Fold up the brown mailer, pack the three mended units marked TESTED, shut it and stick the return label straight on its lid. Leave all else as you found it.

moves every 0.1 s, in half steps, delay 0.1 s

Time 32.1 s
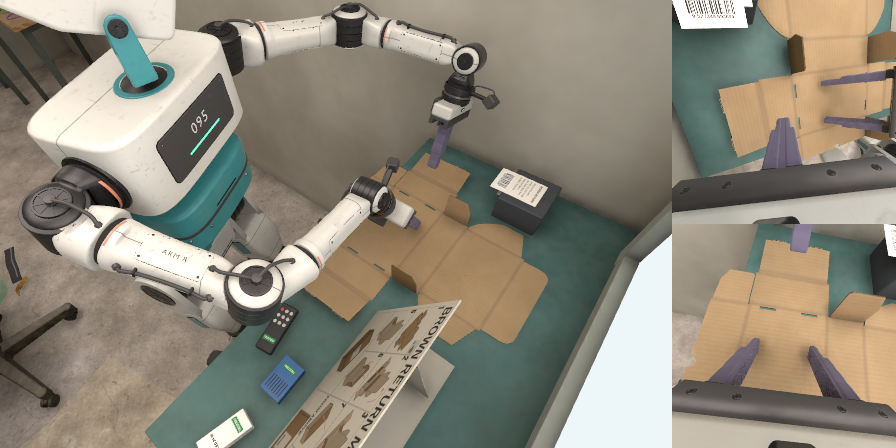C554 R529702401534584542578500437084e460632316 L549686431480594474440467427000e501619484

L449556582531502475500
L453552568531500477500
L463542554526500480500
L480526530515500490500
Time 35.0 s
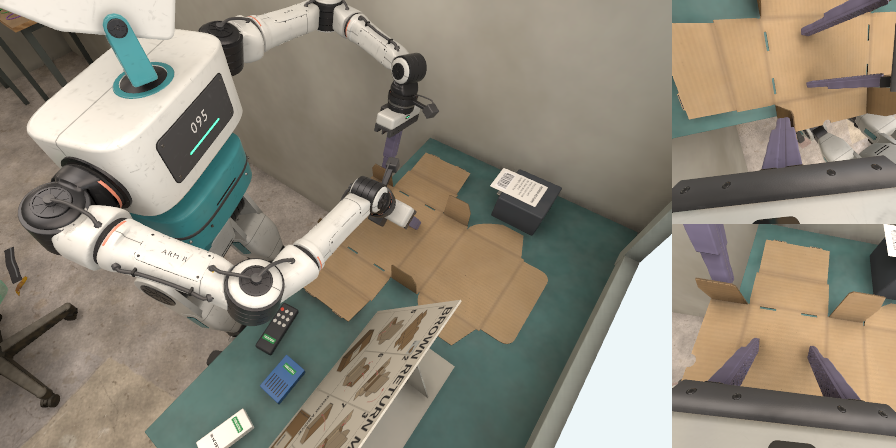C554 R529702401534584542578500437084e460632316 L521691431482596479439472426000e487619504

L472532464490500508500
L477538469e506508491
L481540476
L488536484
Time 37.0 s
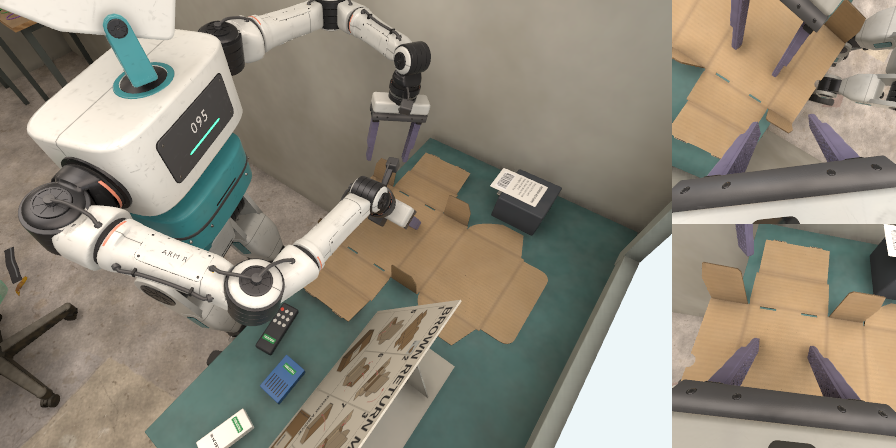C554 R529702401534584542578500437084e460632316 L521681434484598492401484500084e490616501

L505510505502562484500
L499518502500560484500
L498520501500554485500
L500518500501544488500e494498509
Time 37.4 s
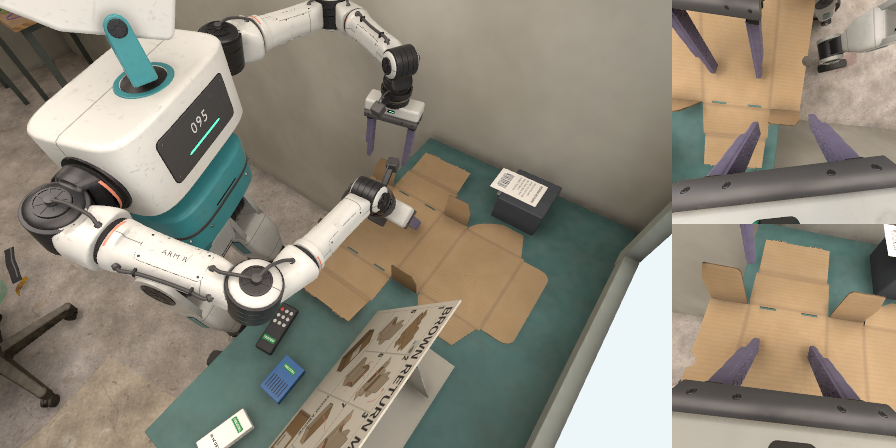C554 R529702401534584542578500437084e460632316 L521682434495600499411496546084e490616501

L502512501502524494500e500496500
Le499496502
hold
hold
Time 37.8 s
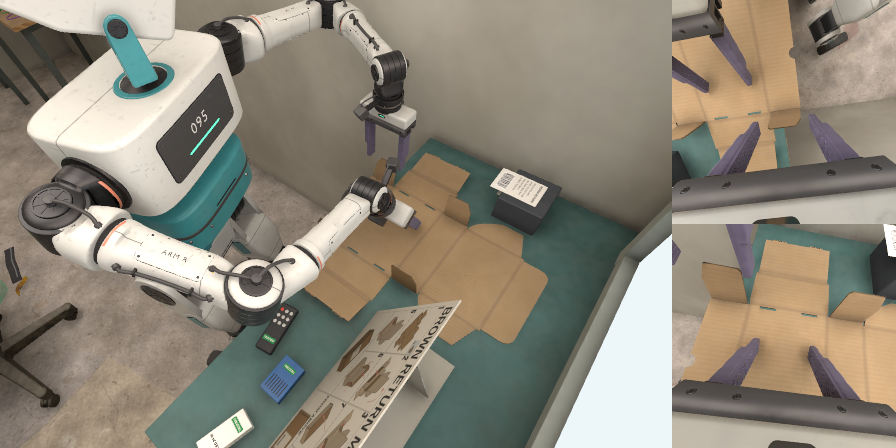C554 R529702401534584542578500437084e460632316 L521684434500600500423500564084e489615502

L502534501
L502564499
L504570499
L506558500
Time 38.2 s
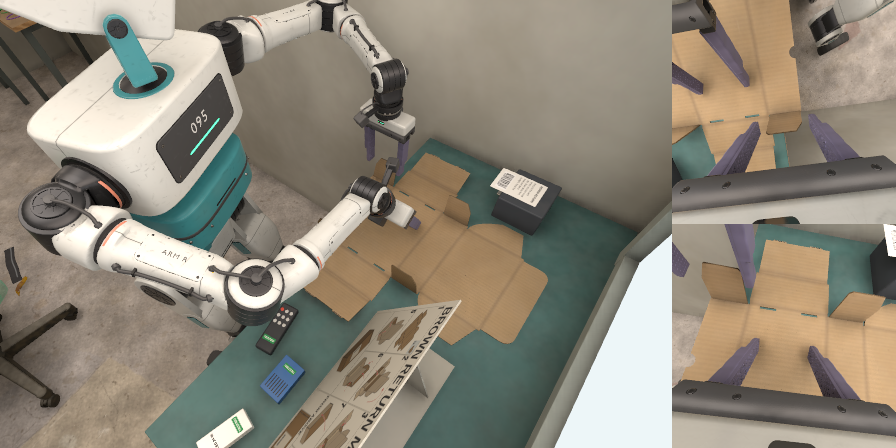C554 R529702401534584542578500437084e460632316 L520692434500600500423500563084e489619501

L510536494
L515512490
L518492488
L520480487
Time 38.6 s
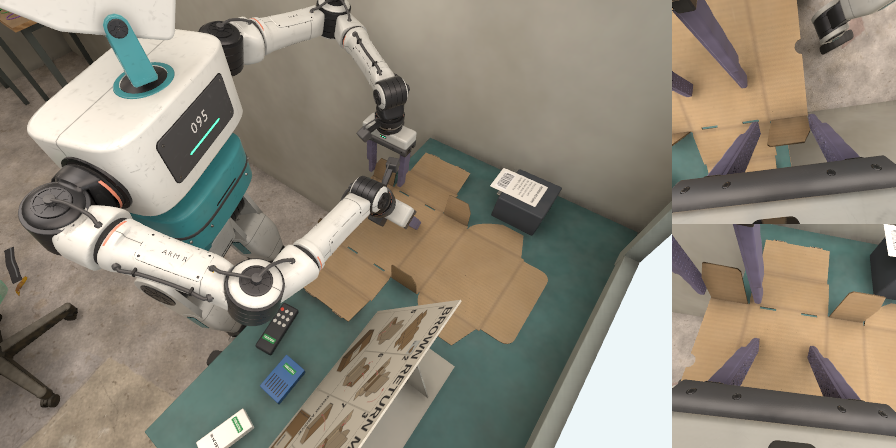C554 R529702401534584542578500437084e460632316 L522698433500600501423499563085e490620500

L525472482
L531466475
L537468470
L542476468
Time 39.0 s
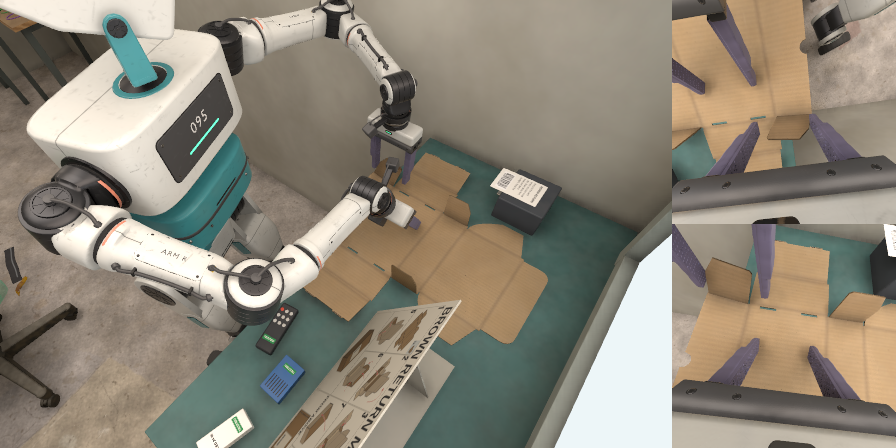C554 R529702401534584541578500437084e460632316 L525691430498600502423497563086e494619495

L544484466
L546490467
L549498463
L549506463e517500465
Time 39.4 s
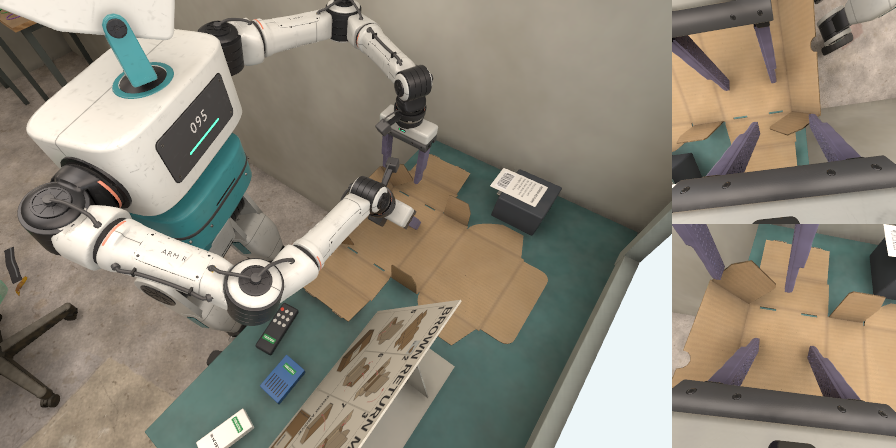C554 R529702401534584542578500437084e460632316 L532686425498600502423498563085e498618489

L549516463e518498461
L544520468
L528518480
R480548505492498506486 L514514493
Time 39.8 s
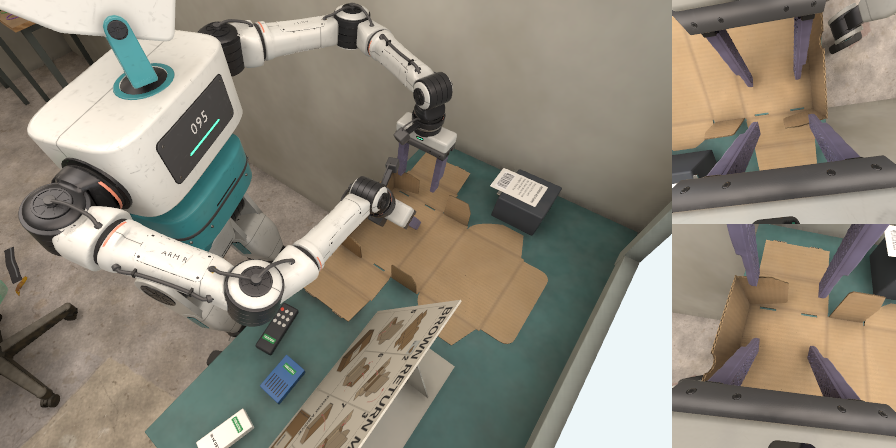C554 R529702401534584542578500437084e460633316 L541687417499600502423498563085e503618479

R473506501492500506500
R464456495494502507500
R473412485
R478398482
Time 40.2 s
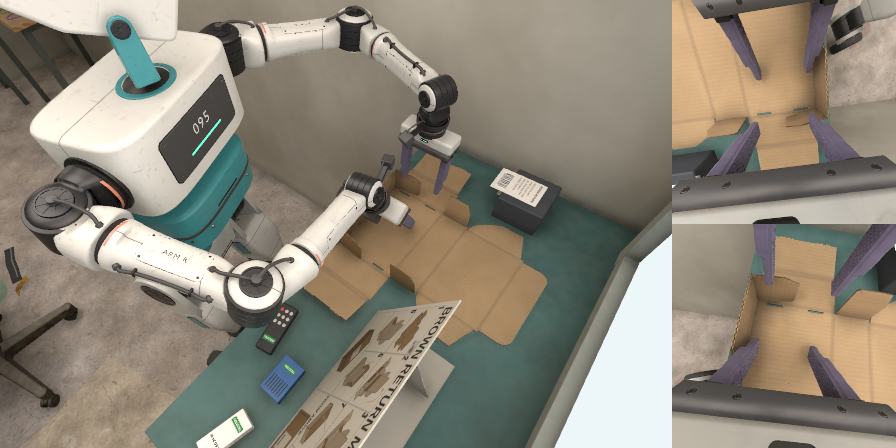C554 R525699401532586540577500436084e460630314 L542688417498600502423497563085e503618479

R473420499 L504512499
R468444520
R457472536
R455500544
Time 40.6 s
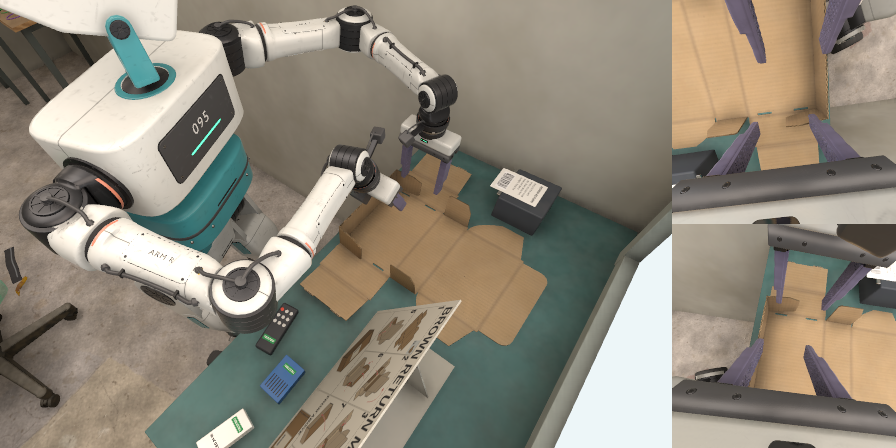C554 R519680401532586539577500436070e461620309 L542688417498600502423498563085e503618479

R474536545
R495566542499500502460
R513582537500500500460
R521580530500500500460
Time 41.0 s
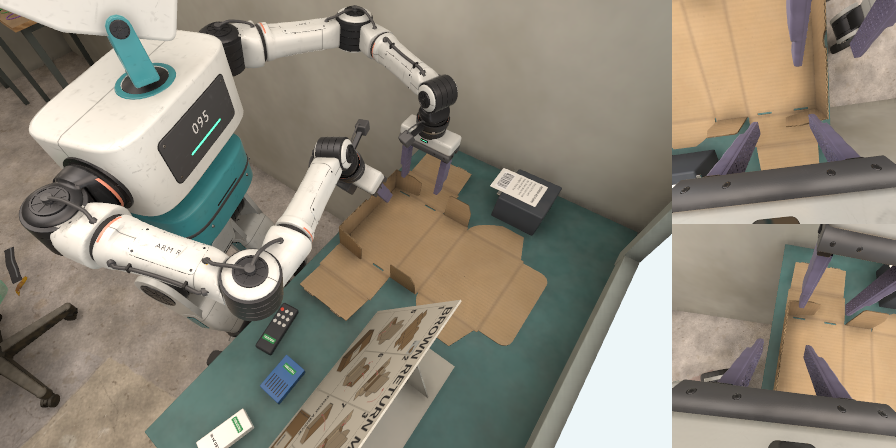C554 R513689411532587538577500436070e463626318 L542688417498600502423498563085e503618479

R514550518500500500460
R507518506501500498460
R502504499500500500470
hold
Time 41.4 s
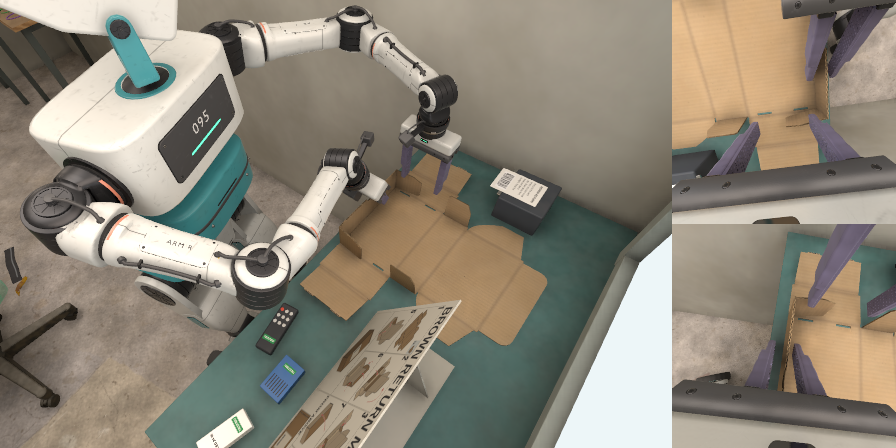C554 R515697415532587538577499436018e463629321 L542688417498600502423498563085e503618479

hold
hold
hold
hold
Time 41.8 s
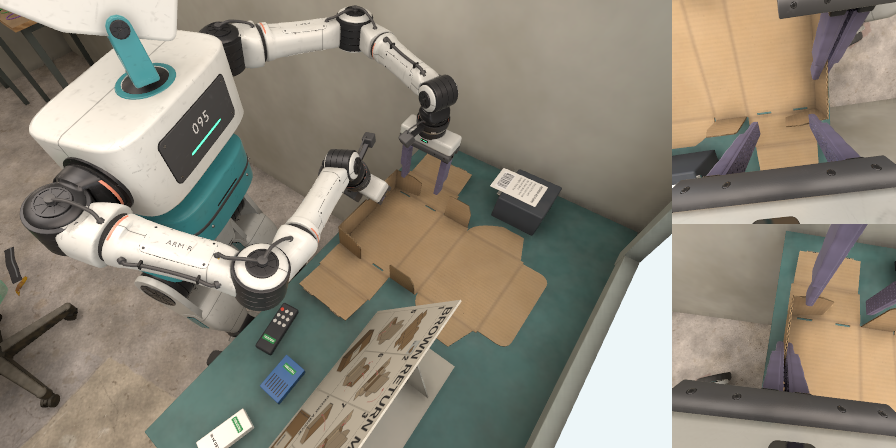C554 R516697414532587538576501435003e463630321 L542688416498600502423498563085e503618479

R499518502 L504490499
R499530502 L507472496
R498534499 L524468479
L548478461498502499500
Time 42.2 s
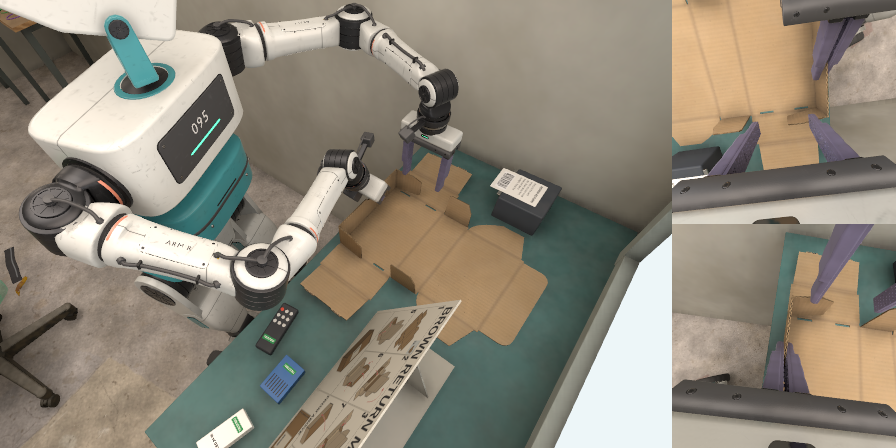C554 R516697415534586538576499435003e463630321 L544682415500600501423500563084e504616477

L567492441
L578504432498502499500
L572518438499504498500
L556532453
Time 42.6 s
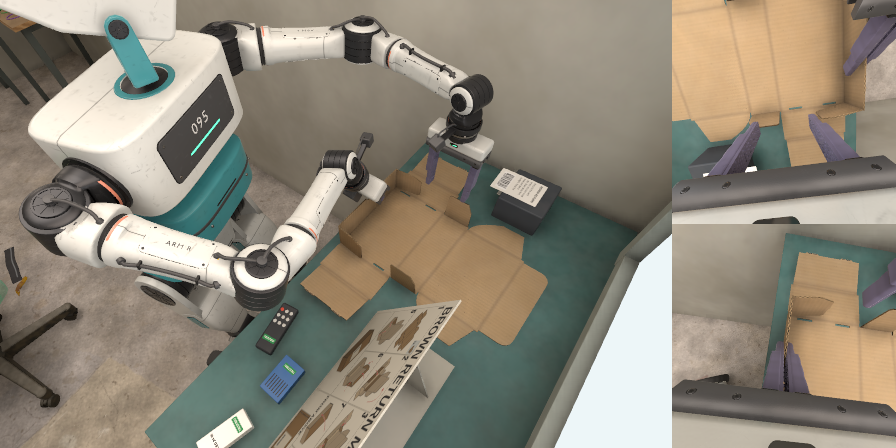C554 R516698415534586538576499435003e463630321 L559683401499600500424500565084e508616456

L534552474
L515564491
L506562502
L501550502e498516499
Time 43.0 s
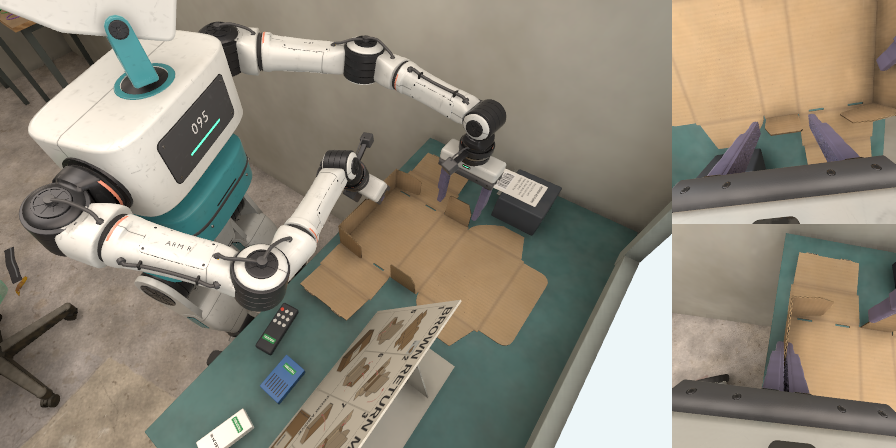C554 R516698415534586539576499435003e463630321 L563693398500600500424500565084e508620449

L496530507500500500500
L491510512
L488494513
L488482515
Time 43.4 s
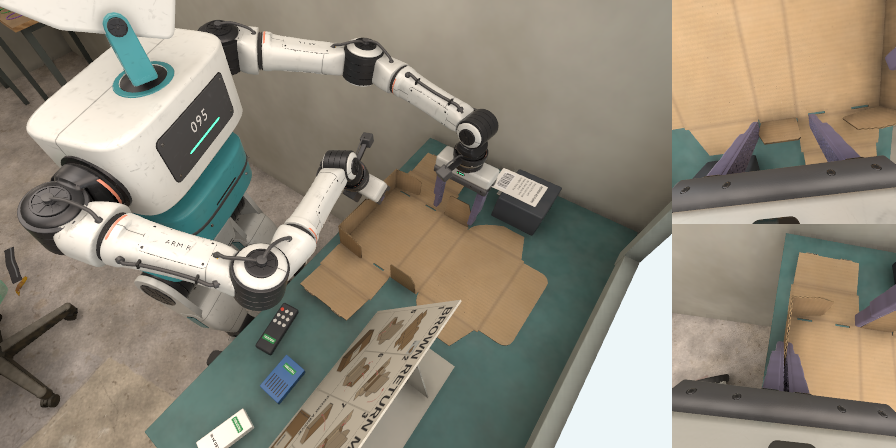C554 R516698415534586539576499435003e462630321 L561697399501600500424501565085e507622451

L482476522
L476474527
R502528494499500504500 L472474528
L469478531
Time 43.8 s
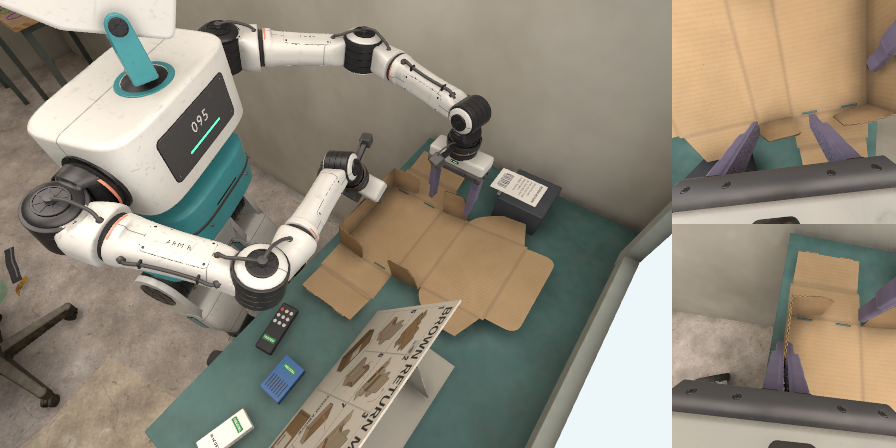C554 R515698416532586540578500437003e462630321 L558691403502600499424502565086e507620459

L466488536
L461494539
L458502541
L456510542e491496543
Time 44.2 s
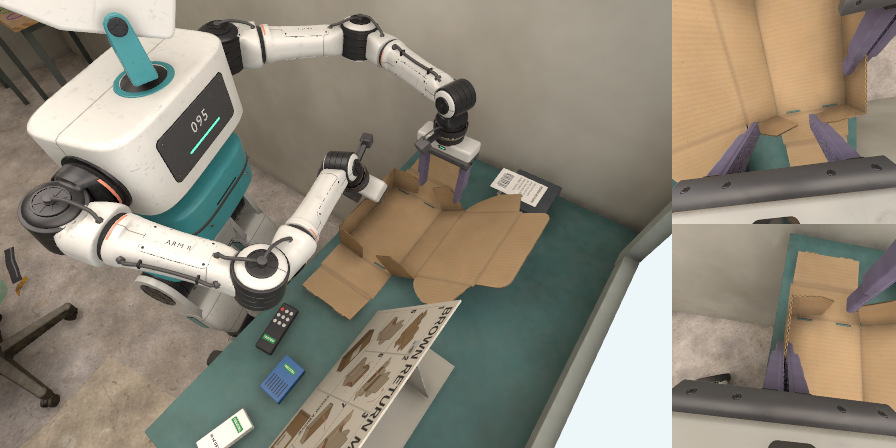C554 R515698416532586540578500437003e462630321 L551686408503600498424504565085e506618469

L455520544
L458530543
L470536529
R502526492498502501527 L484538512506500510492
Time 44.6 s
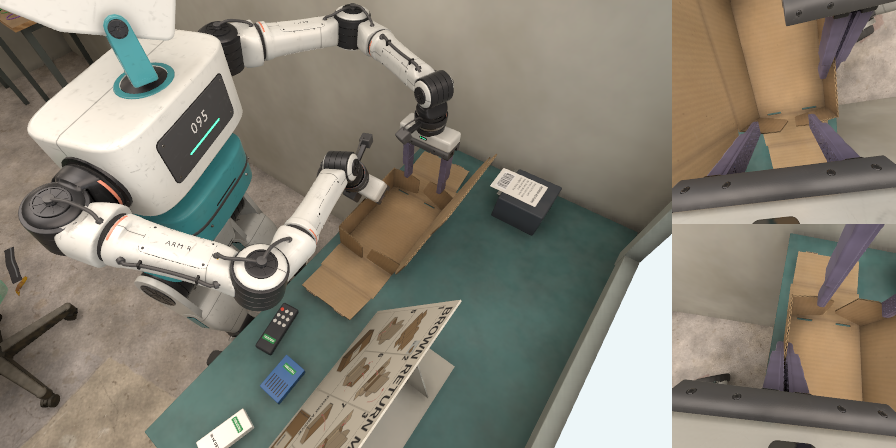C554 R515698416532586540578500437003e462630321 L543686416504600498424504565084e502618480

R504514493
R504502493
R504498493499502504500
R502492492
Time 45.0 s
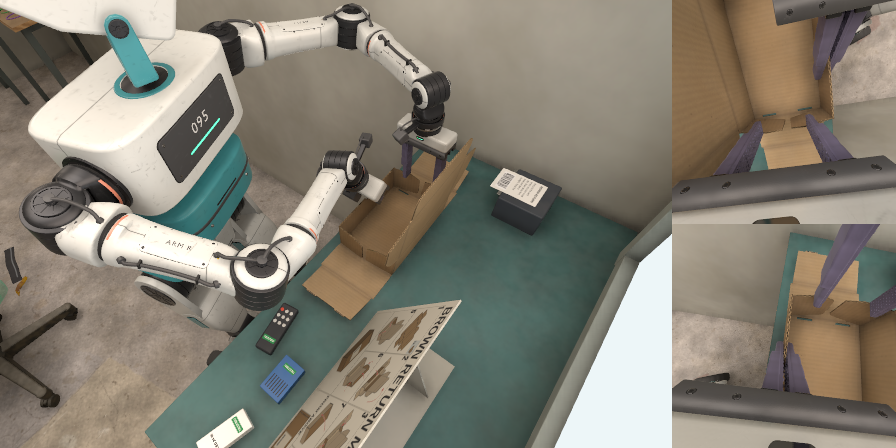C554 R515698415532586539577500437026e462630321 L542687416503600499424503565075e502618481

R493464486499504502500 L498530499
R485436477500506500500
R484428475e499450465
R482436473498498501470e497454466
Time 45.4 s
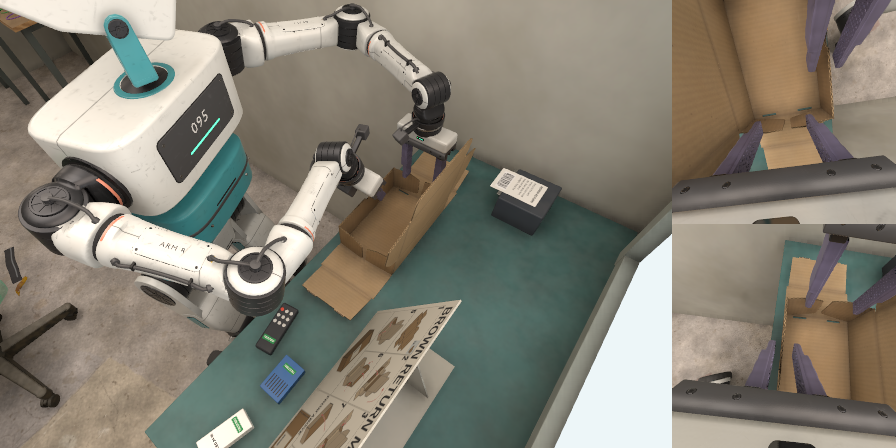C554 R512688411534586538576499435030e462626317 L542687416503600499424503565075e502618481

R479446461493488502500
R475456448489476501500
R471474430482460499500
R470494420476448498500
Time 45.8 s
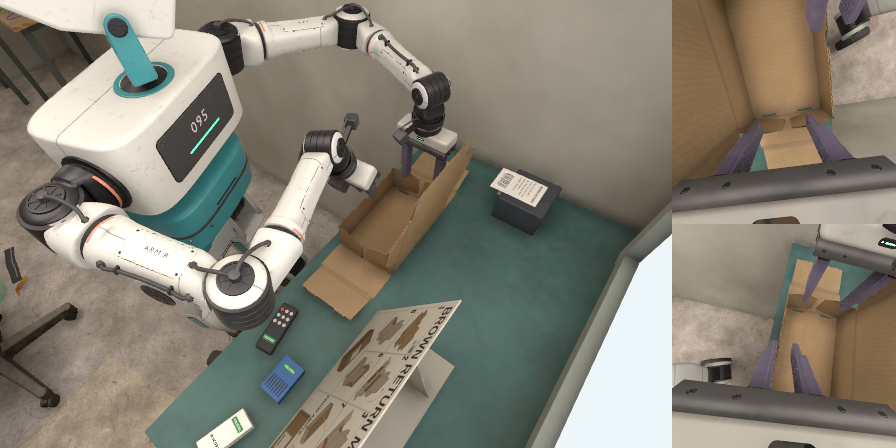C554 R506675399528589536586493449003e460615305 L542687416503600499424503565075e502618481

R471506414472442497500
R470510411471440499500
R468510411471440499500
R467514413469440498500
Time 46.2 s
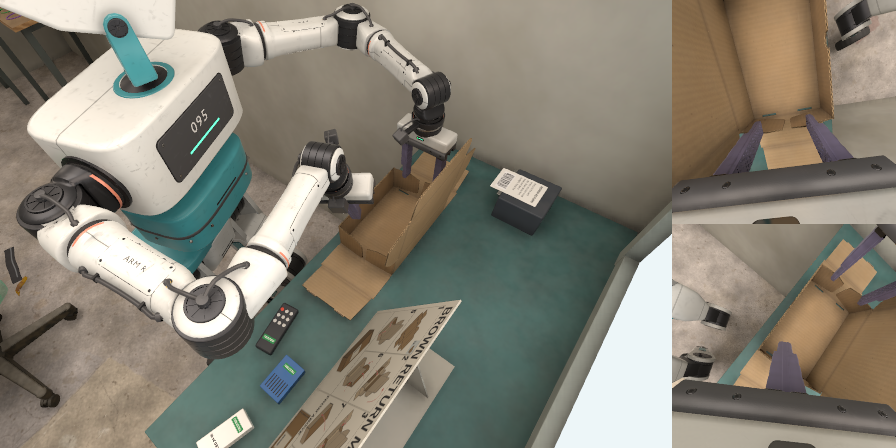C554 R499676382518594528598485488000e455611297 L542687416503600499424503565075e502618481

R463520414471442499500
R458528416473444499500
R453538419474448497500
R449546420476450498500
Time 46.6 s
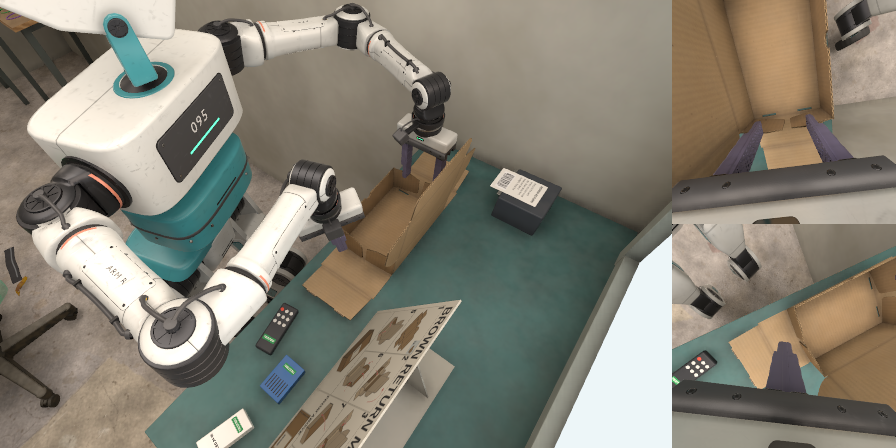C554 R488682361512599512591484539000e447609286 L542687416503600499424502565075e502618481

R446548422476450498500e463498461
R445546426476452498500e464498466
R453542436480458499500e466502470
R464534447484468500500e473500478
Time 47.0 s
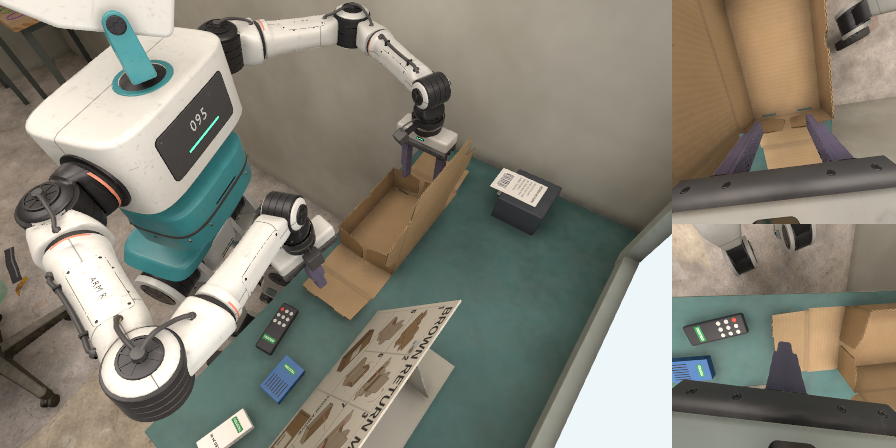C554 R477690347512599500573490568000e441609280 L542687416503600499424503565075e502617481

R483518471489482501500e485500486
R496506491e497502495
R502504501499500502500e502500501
hold
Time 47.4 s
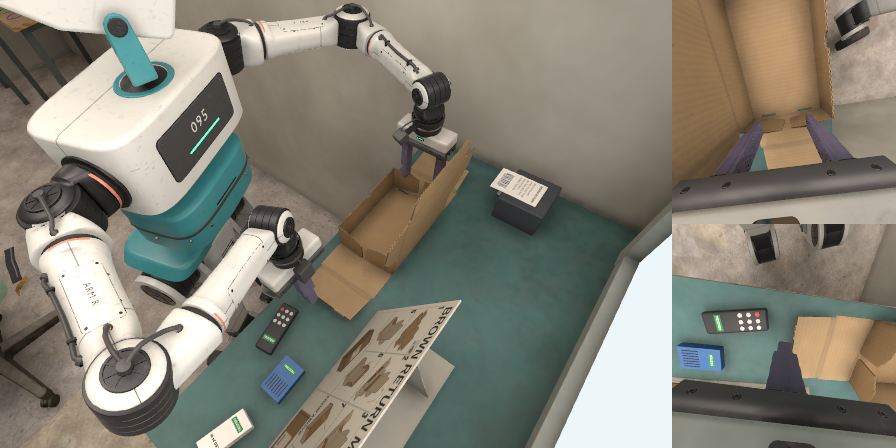C554 R474693341513599496565495576000e437609276 L542687416503600499424502565075e502618481

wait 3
R504502499
hold
hold
R511524497500498500500
R518544494500494500500
